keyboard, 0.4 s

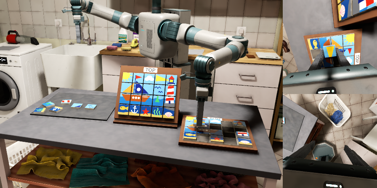R -433 309 1938, 0 100 0, -17 0 99, 128. L 262 539 1123, 0 100 0, 18 1 98, 51. Base. Camera 610, 0 35 94, 100 0 0

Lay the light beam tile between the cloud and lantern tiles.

L> d86 f5 w36 e1 x6
